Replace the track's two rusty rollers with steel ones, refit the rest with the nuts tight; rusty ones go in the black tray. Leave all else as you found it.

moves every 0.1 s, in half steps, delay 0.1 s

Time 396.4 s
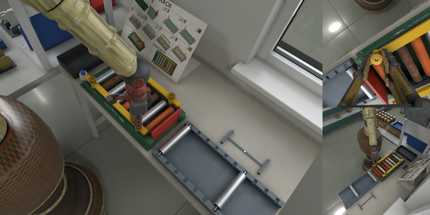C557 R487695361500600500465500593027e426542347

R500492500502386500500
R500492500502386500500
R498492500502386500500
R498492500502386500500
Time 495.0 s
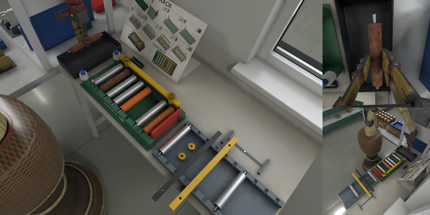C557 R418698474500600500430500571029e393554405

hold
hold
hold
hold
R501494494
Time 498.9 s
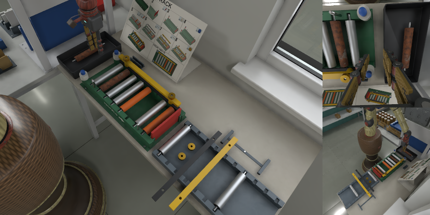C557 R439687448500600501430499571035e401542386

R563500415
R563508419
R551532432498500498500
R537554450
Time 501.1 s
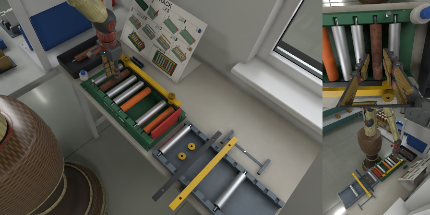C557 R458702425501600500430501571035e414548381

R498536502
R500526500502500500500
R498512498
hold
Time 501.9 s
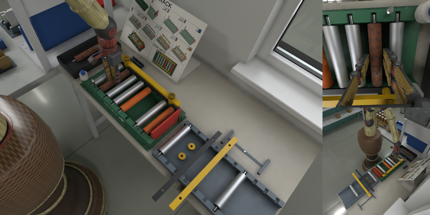C557 R457708425501600501430500571035e416552383

hold
hold
hold
hold
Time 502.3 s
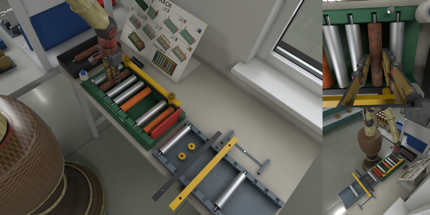C557 R458708425501600501430500571030e416552383

hold
hold
hold
hold
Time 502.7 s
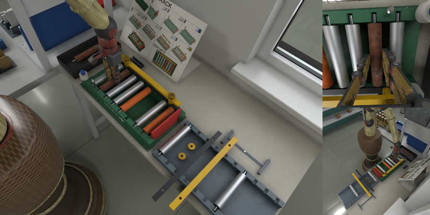C557 R458708425501600501430500571029e416552383

R498496498500500502500
R500492500498500504500
R500488500493500507500
R502484500491500509500
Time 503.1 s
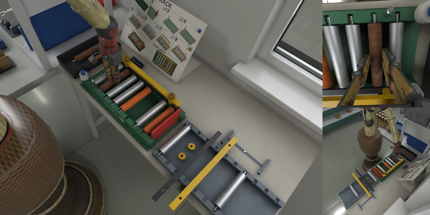C557 R457708425499600499430500571029e417552383

R502484500489500511500
R502482500489500511500
R500482500491500511500
R495486493493500507500
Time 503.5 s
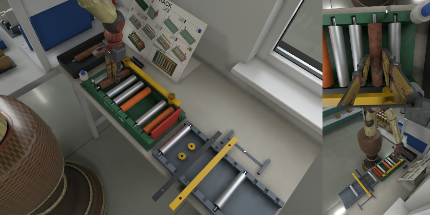C557 R458705426490599491430500571029e419554386

R490490487
R482496482
R482494482
R487484488
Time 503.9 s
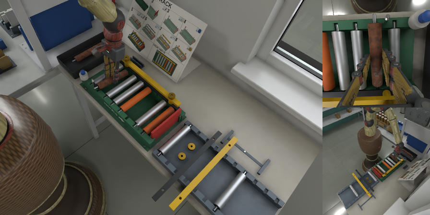C557 R456704423489599489430500571029e419553385

R493474493
R498458498
R498442498
R498420502
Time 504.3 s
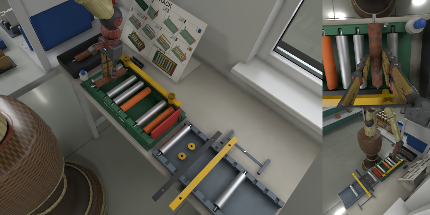C557 R454697422489599489430500571029e415547382

R493408509
R475426539502500498500
R455460569504500497500
R442488589505498495500
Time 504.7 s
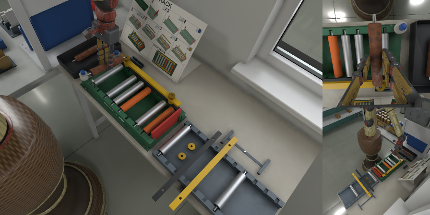C557 R449683430491599491430500571029e407541380

R441496595507498493500
R442496591509500493500
R442494589509502495500
R442500587509500495500
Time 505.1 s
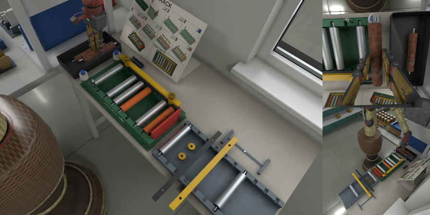C557 R437683450496600495429501571029e400542387

R445510586509500495500
R455538571509500495500
R467562554506500497500
R483570526
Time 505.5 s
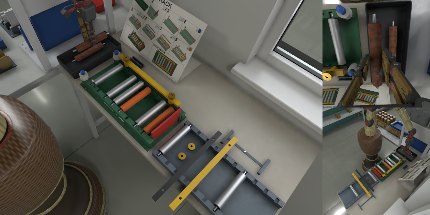C557 R427690465500600499429501571029e397548397

R495554507
R500530498
hold
R501498496
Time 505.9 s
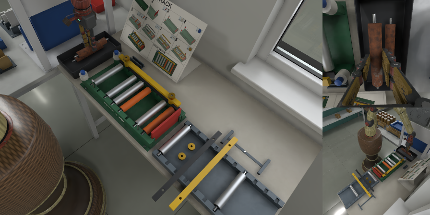C557 R427699467499600500429500571029e398553401

hold
hold
hold
hold
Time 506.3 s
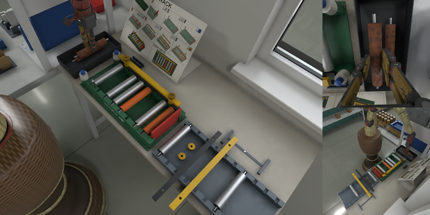C557 R427699467500600500429500571029e398553401

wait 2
R502494496
hold
R501496496
hold
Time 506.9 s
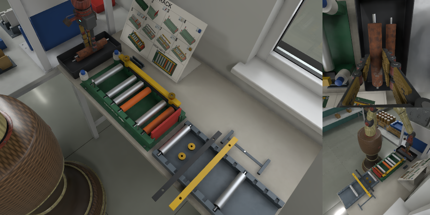C557 R427699467499600500429500571029e398553401

hold
R500516498
R500538498
R501558496500500498500
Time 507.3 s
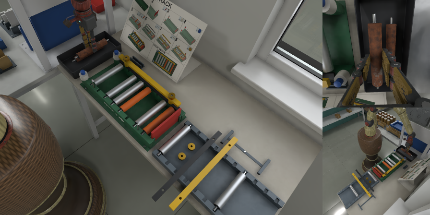C557 R427701466499600500429500571029e398553402

R502560496
R501550496
R501532496
R500512498
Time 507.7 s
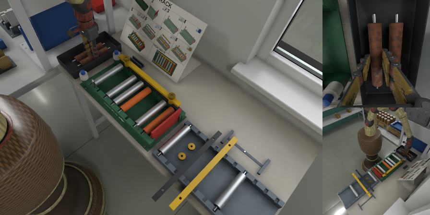C557 R427714467500600500429500571029e400561407

hold
hold
R501502496500500500510
R501502496500500500506
hold
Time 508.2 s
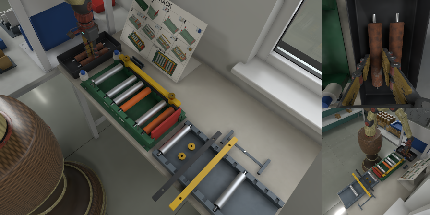C557 R427714467500600500429500571029e401562408

hold
hold
hold
R499482496
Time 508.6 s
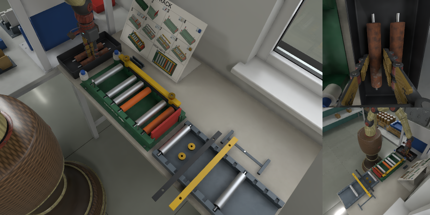C557 R427715466500600500429500571035e401563408

R498460498
R500432498
R502408496
R512398487
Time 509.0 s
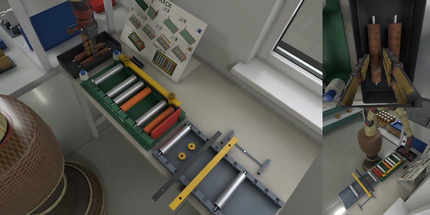C557 R427708466501600500429500571035e399558405

R526400469
R545424447
R562456427
R571482418
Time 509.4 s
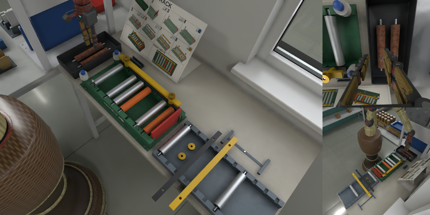C557 R433688459501600501429500571035e399545391

R574494415
R574498415
R572498413
R574496413
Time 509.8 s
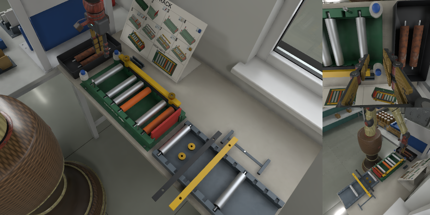C557 R449687442500600500429500571035e406542382

R574496413
R574498415
R574498415
R576498415
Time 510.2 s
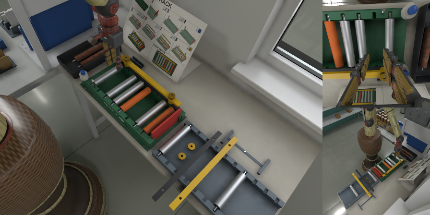C557 R464687424500600500429500571035e412541374

R574498415
R573498417
R574496415500500498500
R574496415
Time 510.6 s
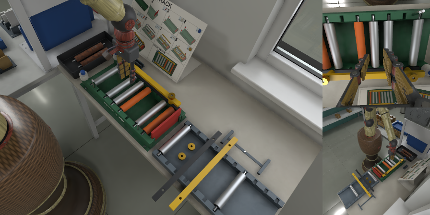C557 R477687409500600500429500571035e418542368

R574498415
R571498416
R571498416
R571498416
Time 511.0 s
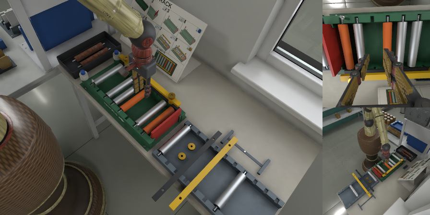C557 R493687391500600501429499571035e426543359

R571498416
R571496416
R571496416
R571500416
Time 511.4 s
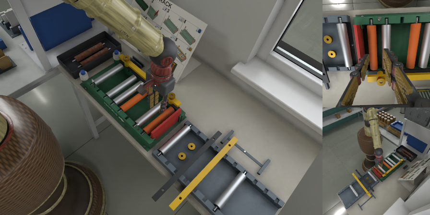C557 R508687373500600501429499571035e434547352

R571508418
R559528431
R538562453
R517578476
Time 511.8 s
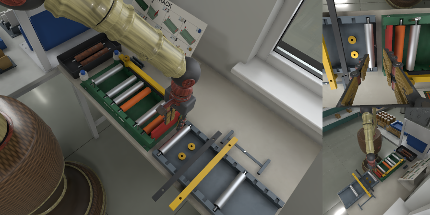C557 R523690357500600501429499571035e443553344

R503570492
R498544500
R496520501
hold
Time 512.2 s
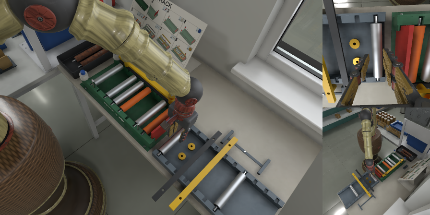C557 R526705354500600500429500571035e450562344

R496498499500500500500
hold
hold
hold
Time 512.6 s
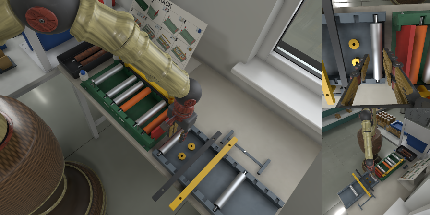C557 R525705354500600500429500571035e451563344

hold
hold
R494496503
hold
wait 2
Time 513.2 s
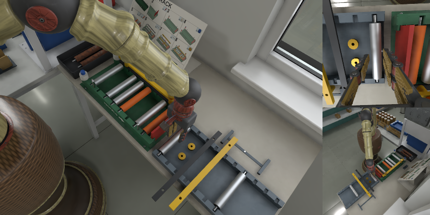C557 R525705354500600500429500571035e450562344

R496510499
R496526498
R496532498
R498524498
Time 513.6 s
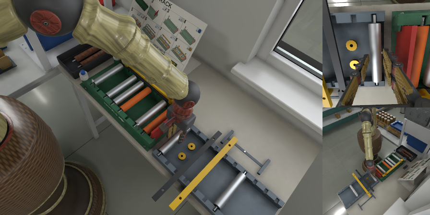C557 R525709354500600500429500571035e451564344

R496512499
R494502499
hold
hold
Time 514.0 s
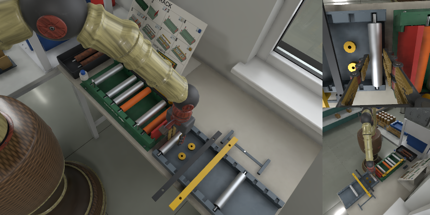C557 R525712354500600500429500571035e453566344

R498496500500500500483
hold
hold
hold
hold
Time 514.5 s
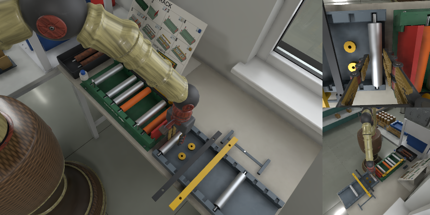C557 R525712354500600500429500571035e453566344

hold
hold
hold
hold
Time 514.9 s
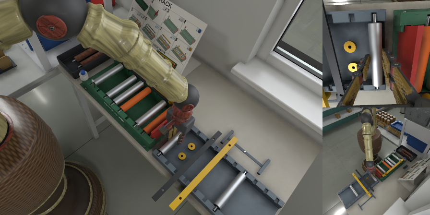C557 R525712354500600500429500571029e453566344

hold
R496492499
R498474500
R498448500
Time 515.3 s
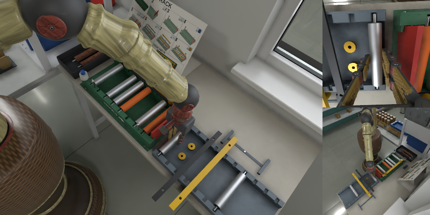C557 R525712354500600500429500571029e453566344

R498418500
R496400501
R482400514500502502500
R466414530
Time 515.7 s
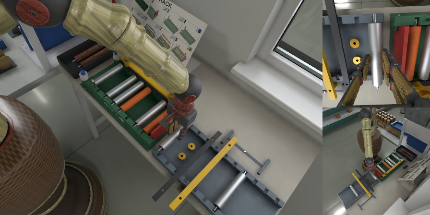C557 R524698354501600500429500571029e447558343

R447444552498500504500
R431472568496500503500
R420492574495500505500
R420494574
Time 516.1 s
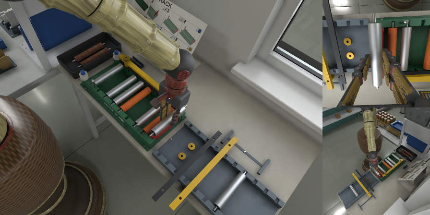C557 R515686364499600498430500571029e437548348

R422494573498500504500
R420494572498500504500
R420496572497500506500
R420496574
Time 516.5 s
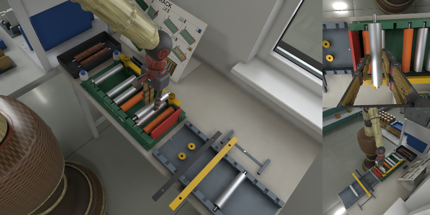C557 R499686379497600495430501571029e429544356

R422496575498500504500
R420496574498500504500
R420496572497500506500
R422496573
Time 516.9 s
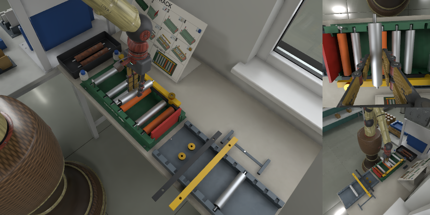C557 R482686395495600493430501571029e422542364

R422494575499500504500
R422496575498500504500
R422498573497500506500
R426504569
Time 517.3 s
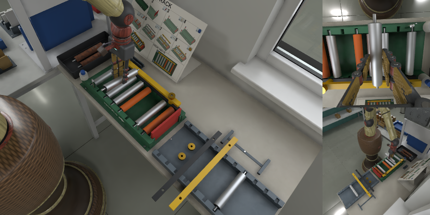C557 R466686411492599491430501571029e415541371

R445514551499500504500
R466524530
R484518512
hold
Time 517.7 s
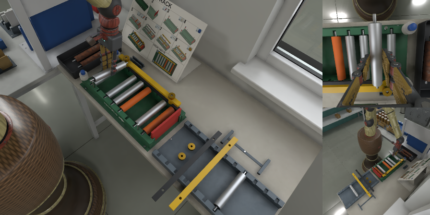C557 R455689422490599489429501571029e412543379

hold
hold
hold
R500496500
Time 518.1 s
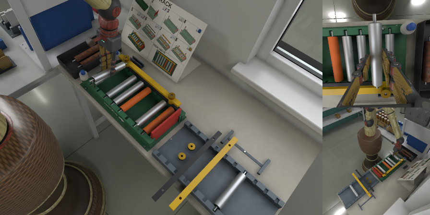C557 R454690422490599490430500571029e412544379

R502496500
hold
R502498498
hold
